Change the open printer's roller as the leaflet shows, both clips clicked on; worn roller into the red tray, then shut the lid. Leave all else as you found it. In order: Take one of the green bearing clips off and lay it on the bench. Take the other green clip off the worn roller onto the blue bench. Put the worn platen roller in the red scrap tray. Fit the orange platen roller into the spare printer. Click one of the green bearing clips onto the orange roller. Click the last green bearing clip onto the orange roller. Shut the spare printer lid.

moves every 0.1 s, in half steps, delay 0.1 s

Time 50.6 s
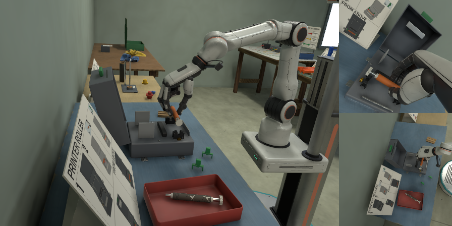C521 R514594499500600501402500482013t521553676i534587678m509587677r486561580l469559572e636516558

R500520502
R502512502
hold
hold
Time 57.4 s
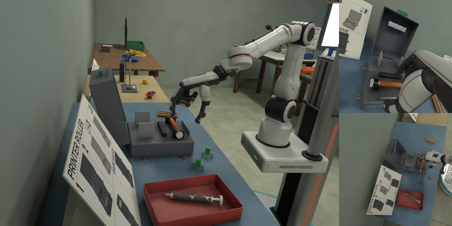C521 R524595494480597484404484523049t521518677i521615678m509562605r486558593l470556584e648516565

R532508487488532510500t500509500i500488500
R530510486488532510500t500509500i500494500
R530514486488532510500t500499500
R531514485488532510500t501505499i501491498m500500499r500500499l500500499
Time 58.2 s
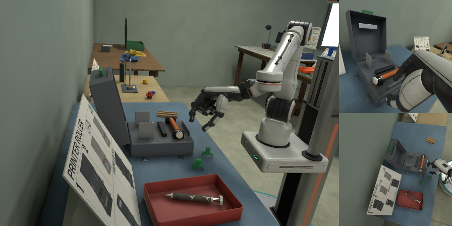C521 R537598487453586482431477569025t521533676i522597678m509562605r486557594l470556584e644516561

R531518485489532508500i499506501m500500502l500500501
R531518485488532510500r500500502
R531518485488534510500
R531518485488534510500
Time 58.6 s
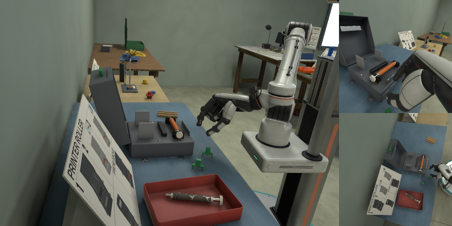C521 R543601483442580487452479585023t521535676i522597678m509562606r486557594l470556584e639517551

R529520484488532510500
R531522485488532510500
R531524485486534510500
R529524484486534510500
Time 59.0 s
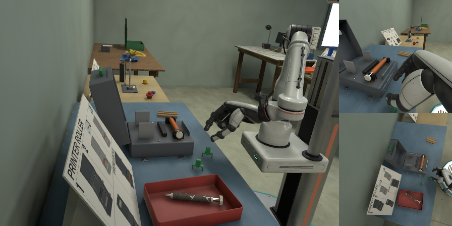C521 R549605480432574495476484596024t521534676i522598678m509562606r486557594l470556584e636519539

R529526484488532510500
R529528484488532510500
R529530484489530508500
R522526487489526506500
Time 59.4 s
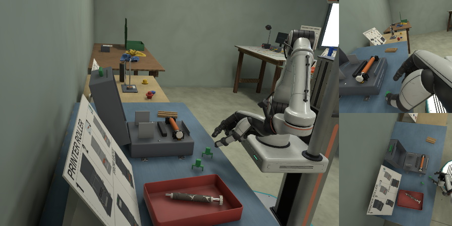C521 R555610477426567506502493600024t521534676i522598678m509562606r486557594l470556584e633524527

R518518491491518505500
R511510496495510503500
hold
hold
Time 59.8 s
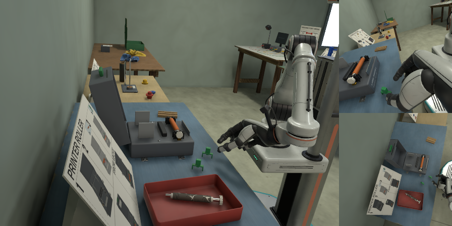C521 R559614474424563513516499599024t521534676i522598678m509562606r486557594l470556584e631528520

hold
hold
R487506504498502498500t500503500i500498500
R475514504498504498500t500505500i500496500
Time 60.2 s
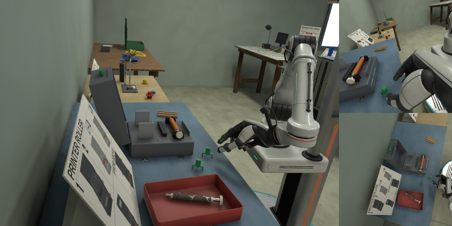C521 R559614474424564513517500599024t521534676i522598678m509562606r486557594l470556584e631528520

R467522505500506500500i500495500
R465524507500506500500t500504500i500495500
R469522507t500503500i500495500
R475516506498502500500t500503500i500495500
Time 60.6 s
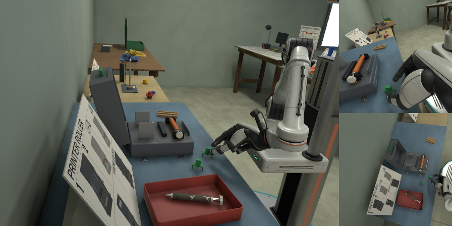C521 R552619475425564516521500598017t522540676i522594678m509562606r486557594l470556584e627530516

R487508504t500503500i500495500
Rt500503500i500495500
Rt500503500i500495500
Rt499504500i500495500
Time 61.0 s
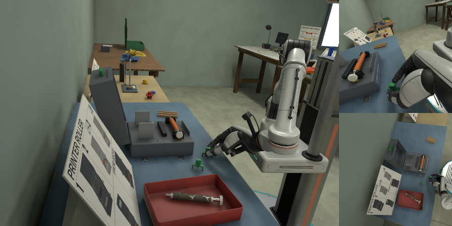C521 R549621476425564517522500598010t522543676i522587678m509562606r486557594l470556584e625532515

Ri500494500
Rt500504500i501494500
Rt500504500i501494500
Rt500504500i501494500
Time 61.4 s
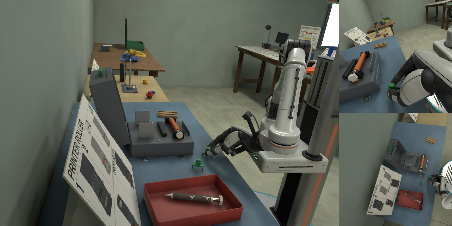C521 R549621476425564516522500598002t521547676i523580679m509562606r486557594l470556584e625531515

Ri501495498m500500499
Rt501510497i502489495m500500496r500501497l500500497
Rt502518494i503483493m500499495r500500496l501500496
Rt502519493i503483493m500500495r500500496l501501496
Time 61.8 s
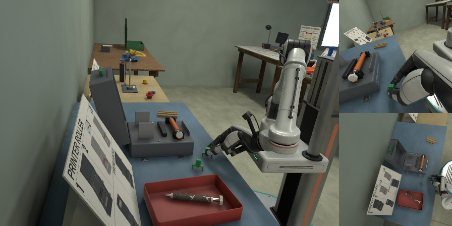C521 R549621476425564516522500598000t521549677i523577678m509562604r486557593l470556584e625531515

R500492502t502518494i503482493m500500495r500500496l501501496
R500476502i503481493m500500496r500500496
R497454506m500500496r500501496l501501497
R485434518504496499500m500500496r500501496l500501497
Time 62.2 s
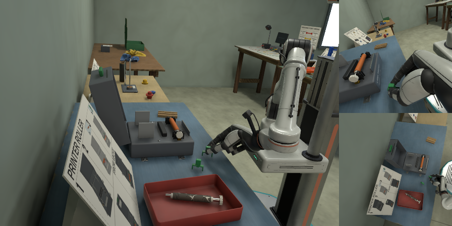C521 R549619476425564516521500598000t521550676i524577678m509562598r486557587l470557578e626531516

R471422532510492500500m500500496r499501496l500501497
R461418543512490502500m500500496r499501496l500501497
R454420548514488502500
R447430555518486503500t503518494m500501497r500502498l500501498
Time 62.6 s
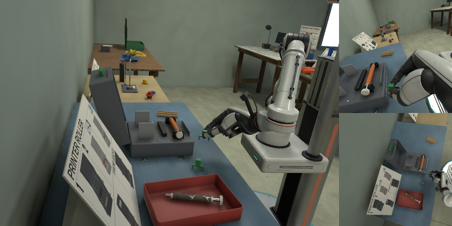C521 R543603481425564515516495599000t521550676i524577678m509562593r486558582l470558574e628526525

R442440562520484503500
R435450567520482503500m500502498r500502498
R432462571520482503500
R432478572522480503500
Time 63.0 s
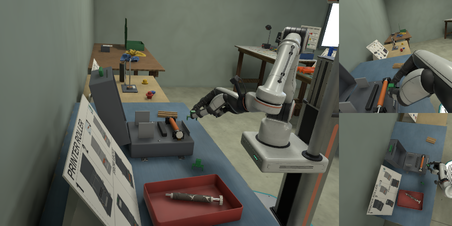C521 R530590494423562514503482598000t521550676i524577678m509563589r486560580l469559572e629521536

R432496572522480503500
R439522567520482503500
R453540553516486502500
R473542532510492504500
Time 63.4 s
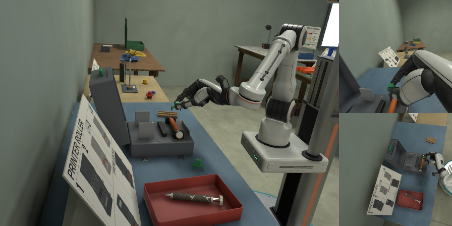C521 R516589509421560511489468594000t521550676i524577678m509564589r486561579l469559572e630519544

R490534515
R499518506
hold
hold
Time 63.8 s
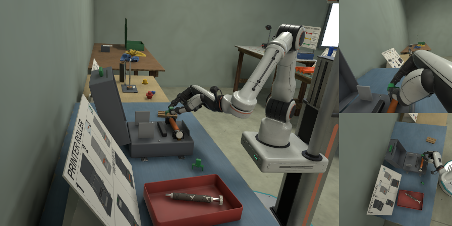C521 R512596513419558511486463592000t521550676i524577678m509564589r486561579l469559572e628519543

R502500502498502498500
R504504503496504497500
R503508505494504497500t504518494i502482493
R503510505492504497500
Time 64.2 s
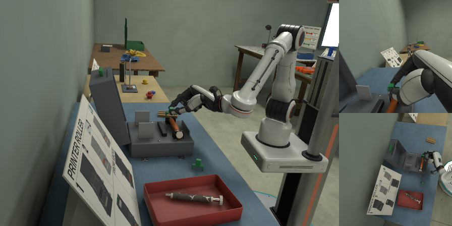C521 R512596513420559512487465593000t521550676i524577678m509564589r486561579l469559572e627519543

R503510505494504499500
R502508502498502500500
R502506498
R503504494
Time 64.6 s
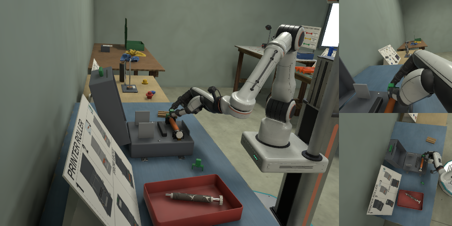C521 R512599513421560511489468594000t522550676i524577678m509564589r486561579l469559572e627520542

R503502494498500500500
R503500496494500499500
R500500500484500496500
R499500504477500494500
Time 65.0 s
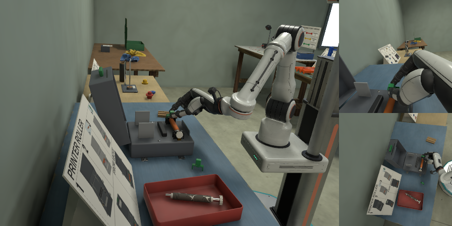C521 R513599512421560511490470595000t521550676i524577678m509564589r486561579l469559572e627520542

R500500510471500491500
R500500512467498491500
R498500514465498491500
R498500514467498491500t506518494
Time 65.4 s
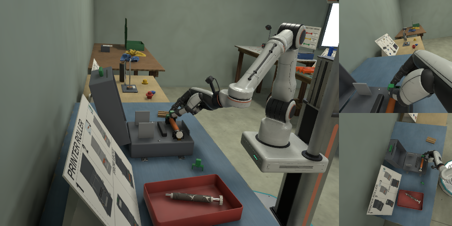C521 R512600513424565499489489599000t520550676i524577678m509564589r486561579l469559572e631518548

R500500512475500494500
R500500510484500496500
R499500506
R499500506502498498500
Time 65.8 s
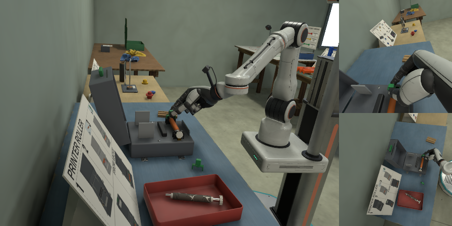C521 R512600515426566487489507599000t521550676i524577678m509564589r486561579l469559572e635517554

R501500504
R502500502500500500500
hold
hold
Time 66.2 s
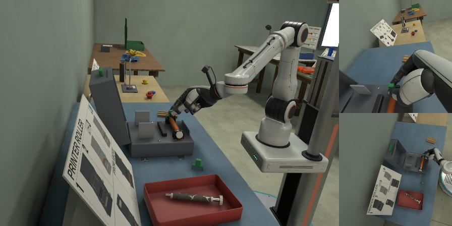C521 R512601516427567487488507599000t522550676i524577678m509564589r486561579l469559572e636516554

R502502502502498500500t506527490i504473488m500500501r499500500
R502504502t507534486i506466484
R500508502t506535486i505465483r500501500
R498510502m500500499
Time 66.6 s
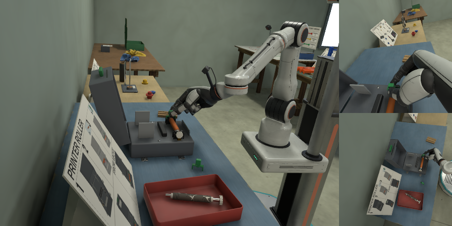C521 R512601516427567487487506599000t523551676i525577678m509564590r485560580l469559572e636516554

R498516502t506535485
R498522502
R496528501
R496534501t502534486i506464482
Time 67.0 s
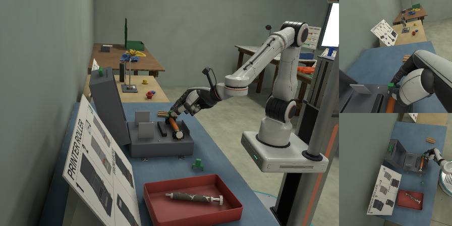C521 R512602516426566486487506599000t523551676i524577678m509564589r486561580l469559572e635516554

R494534501
R494534501
hold
hold
R496526501
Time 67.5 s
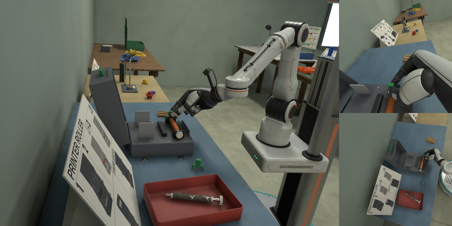C521 R512602516425565486487506599000t524551676i524577678m509564589r486561580l469559572e635516554

R496518501
R498510502
R498506502
R500506502500500498500
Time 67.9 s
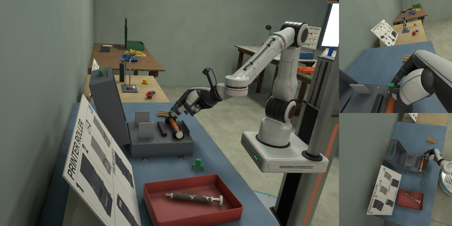C521 R512602516426566486487506599000t523551676i523577678m509564589r486561580l469559572e635517554

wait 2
R500504502t501518494i503481493
Rt501500500i500499500
Rt500499500i500501500
Rt500499500i500501500
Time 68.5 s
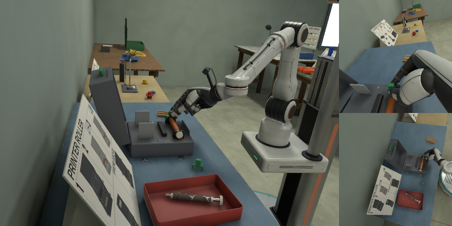C521 R512602516426566486487506599000t522550676i523578679m509564589r486561580l469559572e636517554

R498502502t500499499i500502499
Rt500498500
Rt499491500i498511499m500498506r500497504l501498504
Rt498484501i498517500m500499506r500496505l500498504
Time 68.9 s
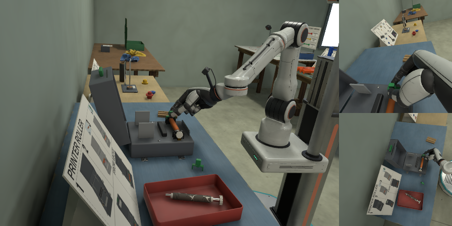C521 R511602516427567486487506599003t523548676i523580678m509564589r486561580l469559572e635517554

R502500502t498480500i499516500m500498511r500498509l501497505
Rt499483500m500500506r500500506l501499507
Rt499489500m500501505r500500503l501499505
R508492503502498502500t499498500m500500503r500500503l500500505
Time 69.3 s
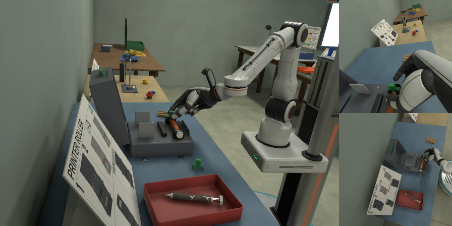C521 R511602516427567486487506599031t521528676i522598678m509562600r486558589l470556579e635517554

R521478505504494503500t500506500m499500503
R531464495505492505500t501508500m499500503r500500503
R535456473507494505500t501508500m500500503r500499502
R527466441507500505500r500499502l501500501
